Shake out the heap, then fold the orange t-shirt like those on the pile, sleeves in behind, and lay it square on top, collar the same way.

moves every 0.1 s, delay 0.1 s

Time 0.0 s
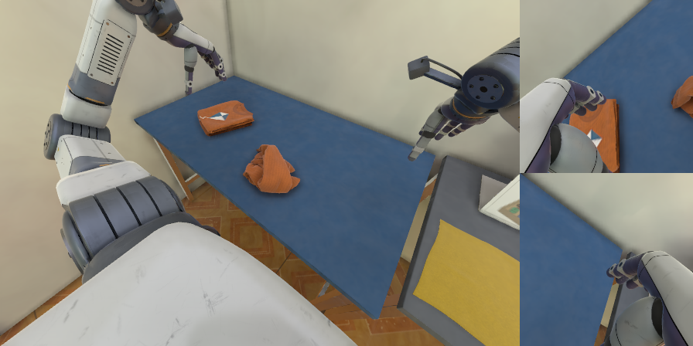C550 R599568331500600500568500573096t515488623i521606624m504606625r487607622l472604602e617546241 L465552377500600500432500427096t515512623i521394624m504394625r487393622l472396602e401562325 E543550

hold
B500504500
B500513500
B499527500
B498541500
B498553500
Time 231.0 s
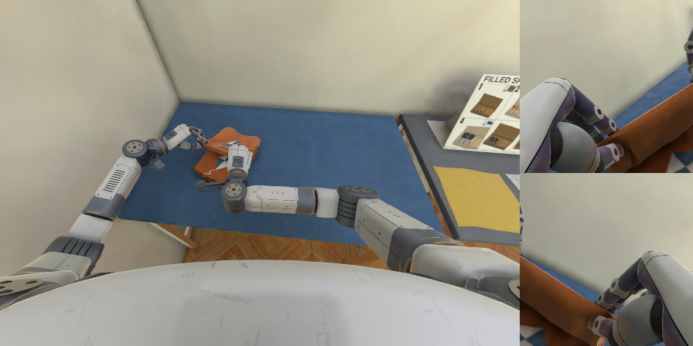C557 R479629353490573568512433573002t517534625i521552626m507552627r487547621l472549609e564607293 L446629369559573536451567444001t516466624i522449626m502450626r487453622l472451609e395609261 E500557

R493515486e493507492 L493515485500501501500
R493514486e493507492 L494514486
R494515487499500501500e494507493 L494514487499500501500
R494513488 L495514488
R495512490499500500500 L495513490499500500500
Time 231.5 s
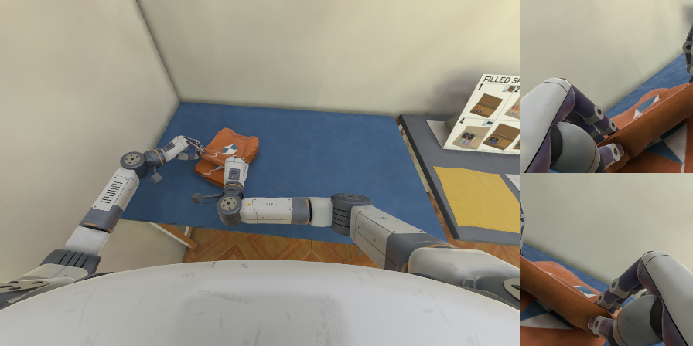C557 R476637347490573567512434574002t517534625i521552626m507552627r487547621l472549609e561610290 L443637362558574535450566444001t516466624i522449626m502450626r487453622l472451609e395611254 E500557

R496512490 L496512491
R497511492499500500500 L496511492499500500500
R497510492 L496510492499500501500e497499494
R496509493499500500500 L496510493e497499495
R497509494499500500500 L497508494
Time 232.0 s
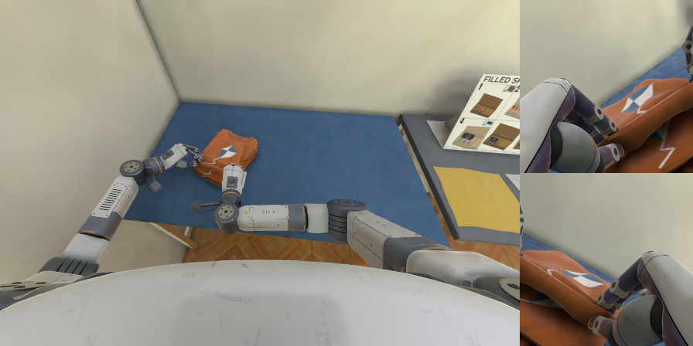C557 R474642342490574566512435575002t517534625i521552626m507551627r487547621l472549609e559613286 L441642358557575534450565443001t516466624i522449626m502450626r487453622l472451609e395612250 E500557

R498506496 L498506496
hold
hold
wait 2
R499500499 L499501498
R498501497 L499501497
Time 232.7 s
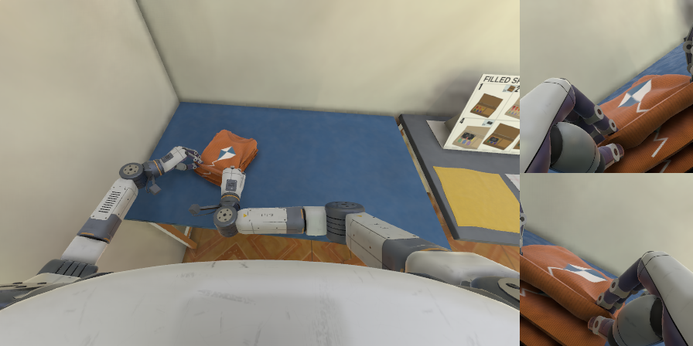C557 R473644341490575566512435575002t517534625i521552626m507552627r487547621l472549609e558614285 L440644356557575534449565443001t516466624i522449626m502450626r487453622l472451609e395612249 E500557

R497501495 L498501495
R497501494 L497501495
R497501494 L496502494
R497502494 L496502494
R497502495 L497502495
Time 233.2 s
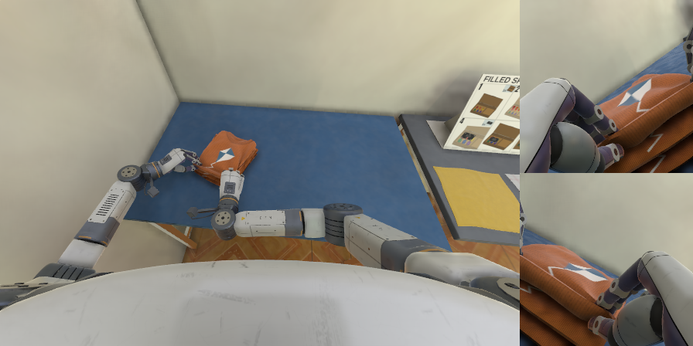C557 R472645338490575566512436575002t517534625i521552626m507551627r487547621l472549609e557614284 L439645354557575534450565443002t516466624i522449626m501450626r487453622l472451609e394612247 E500557

R497501496 L498502496
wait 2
R500501500
hold
L499501499
hold
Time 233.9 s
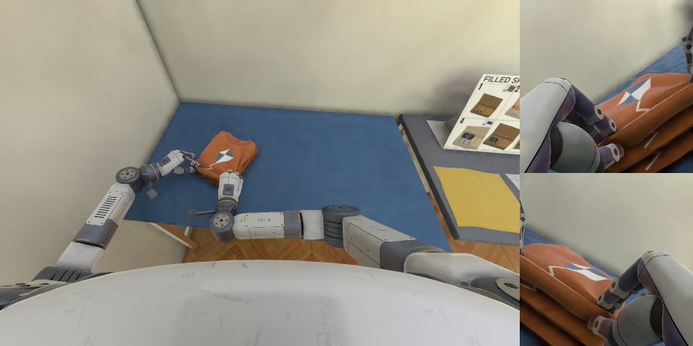C557 R471645337490575566512435575003t517534625i521552626m507552627r487547621l472549609e556615283 L438645353557575534450565443002t516466624i522449626m501450626r487453622l472451609e394612245 E500557

hold
Rt501526489i498486494m498493495r500505501l499504500 Lt502474490i497514494m503506496r500496500l499496501
Rt499508497i499502499m498506498r500510501l499510501 Lt500493497i499498499m502494499r500490500l500491501
Rt498493500i500514500m498513499r499519501l500520500 Lt499507500i500490499m502484499r500481500l500480501
Rt499489500i501516499m499518500r500515500 Lt499510500i502484500m501484499r500485500l501482500
Rt499487500i501515498m499514499r501509499 Lt499512500i501483499m501485499r501492499l501488499
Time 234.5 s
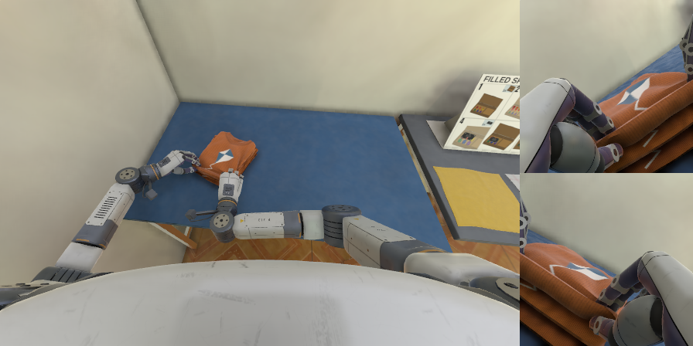C557 R471645337490575566512436575007t516535624i520557626m505558626r487557622l471559610e556615283 L438645353557575534449565443007t516466624i520444626m503443625r487443622l472442610e394612245 E500557

Rt499493500i500507499m500506499r501506499l501505499 Lt500507501i500490500m501493500r500494500l500495499
Rt500499500i500501500 Lt500502500i500498499m500499500r500496500
Rm500498500 Lt500499500i500502500
R500499500t500506499i500501500m500501500r500498500l500498500
Rt501510499i500499500m500499500 L500499501t500499500
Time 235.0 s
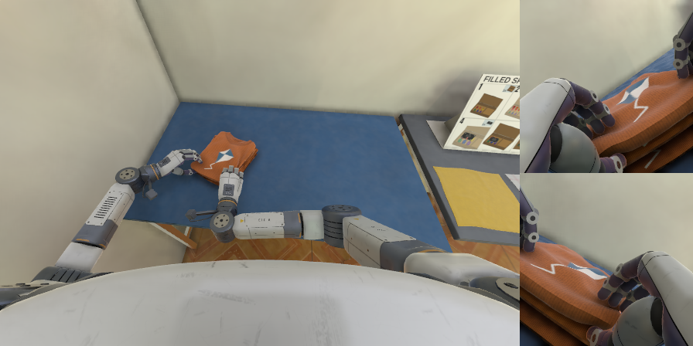C557 R471645337490575566512436575030t515524624i521569625m504569625r488569621l473571609e556615283 L438645353557575534449565443030t515476624i521431625m504431625r487431622l472429609e394612245 E500557

R500499500l500497500
R500499500t500497500r500502500l500502500 L500499500
Rt499493501
R500499500 L500499500
R500499500 L500499500
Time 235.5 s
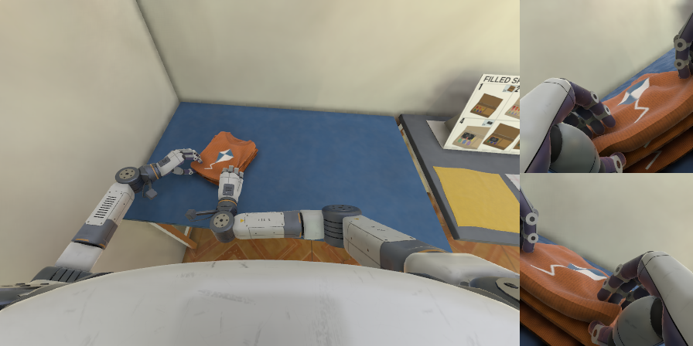C557 R471645337490575566512436575025t515528624i521568625m504569625r488568621l472570609e556615283 L438645353557575534449565443029t515475624i521431625m504431625r487431622l472429609e394611245 E500557

hold
hold
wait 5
R498500496 L498500496
R497500492 L496499492
R495500488e496501498 L493499489
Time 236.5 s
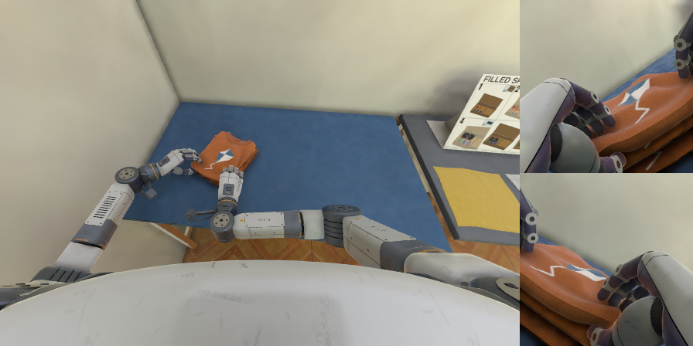C557 R471645337490575566512436575028t515525624i521568625m504568625r488569621l472571609e556615283 L438645352557575534449565443029t515475624i521431625m504431625r487431622l472429609e393611245 E500557

R495500487e495501498 L493500489
R495500486e495502497 L492501488
R497500485 L491500487499500500500
R496498483498500500500 L490498486498500501500
R496496481496500501500 L489495485497500503500
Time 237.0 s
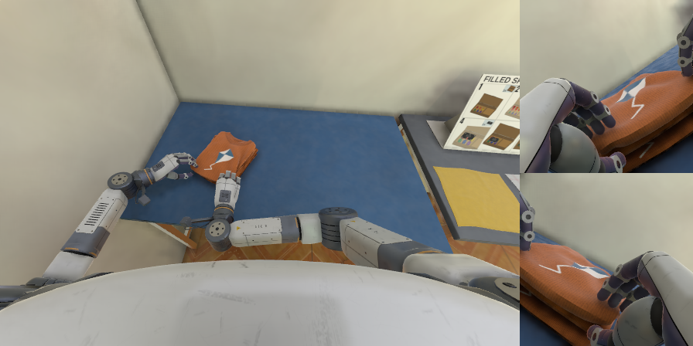C557 R469644330490575566512436576028t515525624i521568625m504568625r488569621l472571609e554616282 L434645347557575534449564443029t515475624i521431625m504431625r487431622l472429609e391610239 E500557

R496492481495500501500 L488493485497500503500
R497490482495500501500 L488490486496500503500
R498488485494500501500 L489489490495500504500e481480493
R499488489493500501500 L490487494495500505500e479477498
R500487491493500501500 L492487496495500505500
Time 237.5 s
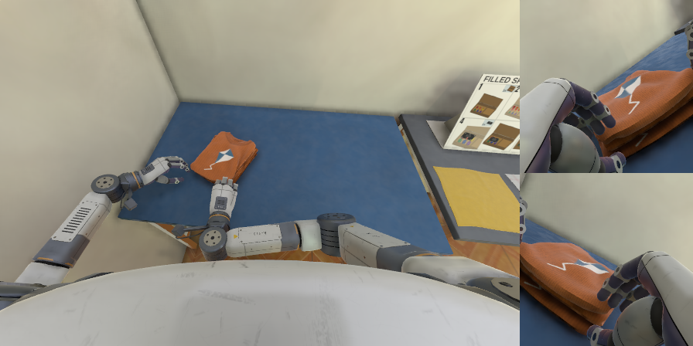C557 R467641321488580559513442580028t515525624i521568625m504568625r488569621l472571609e553618279 L429641340553580529446558439029t515475624i521431625m504431625r487431622l472429609e384603234 E500557

R501487492493500501500e499498503 L493487497495500504500
R502486493494500501500 L494486498495500504500
R503486495495500501500 L495486498495500504500
R503487497495500500500 L496487499496500504500
R503488498495500500500 L497488500496500503500
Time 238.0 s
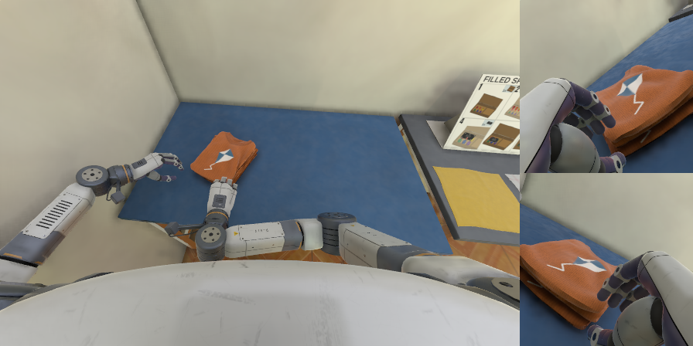C557 R468635317487585550514451586028t515525624i521568625m504568625r488569621l472571609e553617279 L425635338547586522442548434029t515475624i521431625m504431625r487431622l472429609e375593234 E500557

R502488499496500501500 L497489500497500503500
R503490499496500501500 L497489500497500502500
R502493500 L497493500
hold
L496502501500500500500
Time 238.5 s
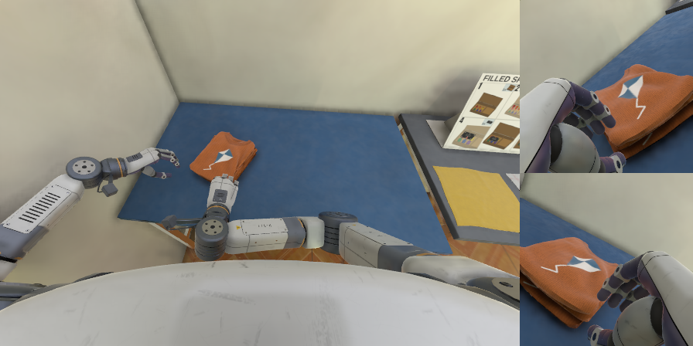C557 R468629316485588544515458589028t515525624i521568625m504568625r488569621l472571609e552617280 L423629338543589518440542432029t515475624i521431625m504431625r487431622l472429609e370586236 E500557

hold
hold
hold
hold
R494502501
R493503501
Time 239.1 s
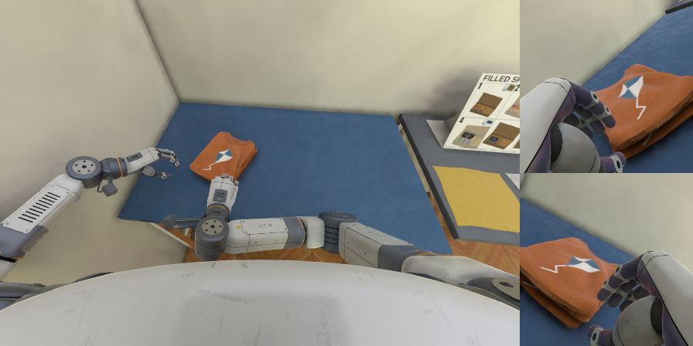C557 R468629316486588544515458589028t515525624i521568625m504568625r488569621l472571609e551617280 L423629338543589518440542432029t515475624i521431625m504431625r487431622l472429609e370586236 E500557

R493503501
hold
hold
hold
B499497500
B498487500
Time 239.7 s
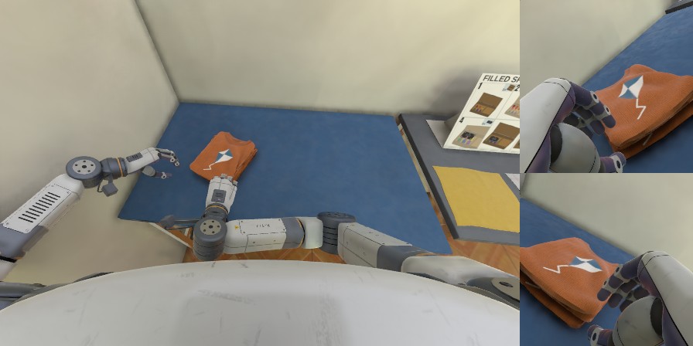C557 R467630316485588544515458589028t515525624i521568625m504568625r488569621l472571609e551617280 L423629338543589518440542432029t515475624i521431625m504431625r487431622l472429609e370586236 E500557

B497473500
B496457500
B494446499
R506498500 B493438499
B494437500
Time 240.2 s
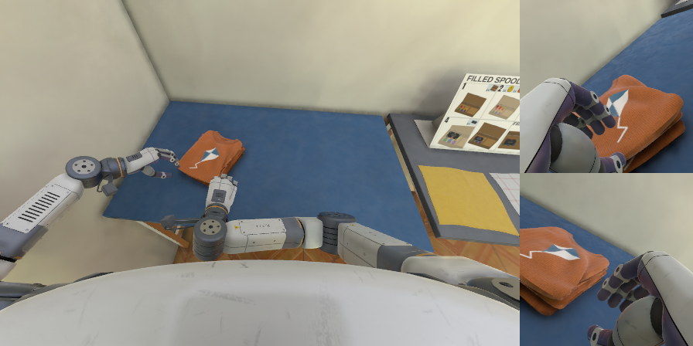C557 R468630316486589544515458589028t515525624i521568625m504568625r488569621l472571609e549617280 L423630338543589518440542432029t515475624i521431625m504431625r487431622l472429609e368586236 E500557

B494440500
B494448500
B495459499
B497473500
B499488500
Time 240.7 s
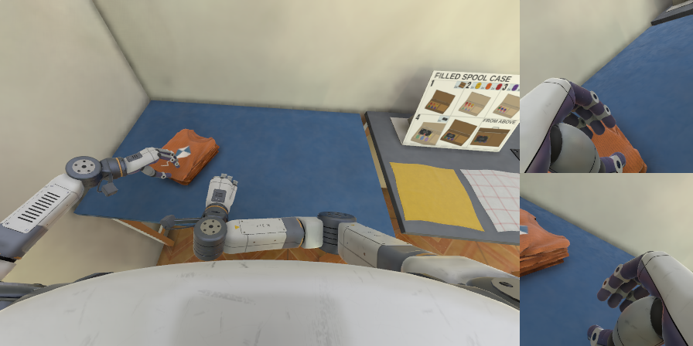C557 R467630316486588544515458589028t515525624i521568625m504568625r488569621l472571609e549617280 L423629338542589518440542432029t515475624i521431625m504431625r487431622l472429609e368586236 E500557

hold
hold
hold
hold
hold
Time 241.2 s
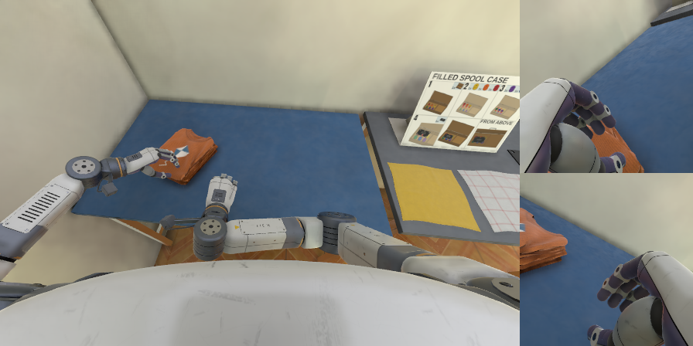C557 R468630316486589544514458589028t515525624i521568625m504568625r488569621l472571609e553617280 L424630338543589518440542432029t515475624i521431625m504431625r487431622l472429609e372586236 E500557

hold
hold
L499500500
hold
hold
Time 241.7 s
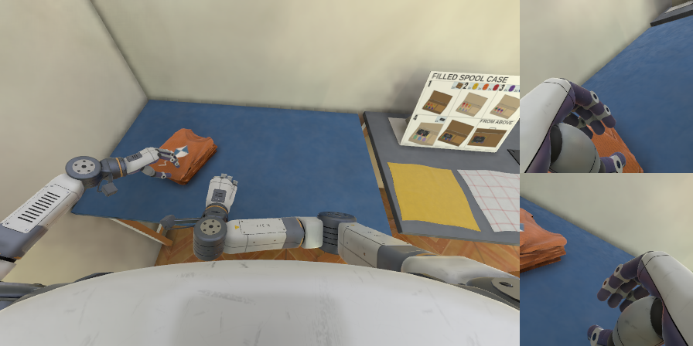C557 R468630316486589544514458589028t515525624i521568625m504568625r488569621l472571609e552617280 L424630338543589518440542432029t515475624i521431625m504431625r487431622l472429609e371586236 E500557

R507498502t500488500i500512500m500512500r500511500l501509500 L504496500499499501500t500512500i500488500m500488500r500489500l501489500
R512495504499499500500t500476500i500524500m500520501r500518501l499523499 L507493500499498501500t500524500i500476500m500476500r500476500l499479499
R517493505498498500500t501469500i500533499m500529501r500531501l500529495 L510489500499497501500t500533499i500466499m500467500r501471501l500474496
R519492506498498500500t501475499i500526499m500522501r500527500l500522493 L512489499499497501500t500526499i500474499m500475500r501477500l500480494
R520493506498499499500t500484497m500519499r500519499l501509496 L513487499499497502500t500516498m500484499r500487499
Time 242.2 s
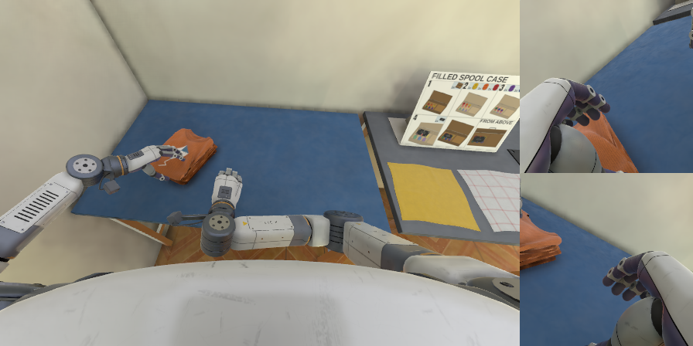C557 R473628318485589543513459590081t515499625i521597626m504593626r488594623l472596606e556617280 L426627338541589518442541430084t515502625i521402626m504404626r488405623l472405607e370583236 E500557

R522492506498499499500t500493498l500506497e521495506 L513487500499497502500m500494500r500491499l500493496
R523491506497498499500i500501500r500503499 L514485500498497502500l500497499
R525490508497498499500 L515485500498496502500
R527489509497498500500 L517482500498496502500l501500500
R529489508497498499500 L518482499498496502500i500498499l500499499
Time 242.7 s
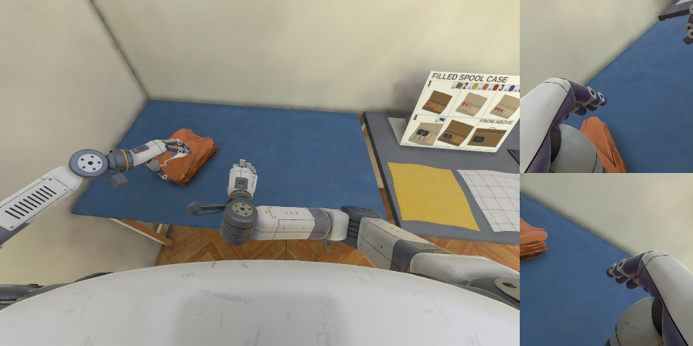C557 R484624321485591538510463592096t515488623i521605624m504606625r488606621l472604603e567615283 L433620337537591517445537425096t515512623i521396625m504394626r488393622l472397603e366575239 E500557

R531489508497498499500e532490505 L519481499498495502500
R532488509497498499500 L520481500498495502500
R533487510497497499500 L520480500497495502500
R533487511496497499500 L520479500497495503500
R533488510496498499500 L520479499497495503500
